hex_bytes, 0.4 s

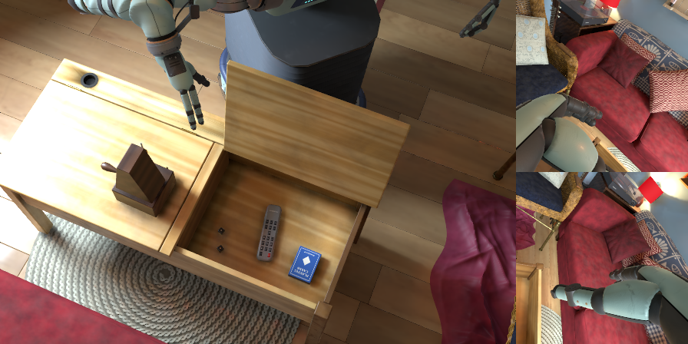R -144 1159 704, 0 100 0, 37 0 -93, 66, tips 60 29 96, 20 107 95, 3 108 101. L 353 985 786, -87 44 -23, -42 -39 82, 81, tips 13 10 103, 18 -89 104, 3 -89 105. Camera 1863, 0 91 42, 100 0 0

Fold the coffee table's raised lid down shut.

800801800800800800AA87628F27708027F48097FE8427C4800800800800800800000800800800800800800800800800
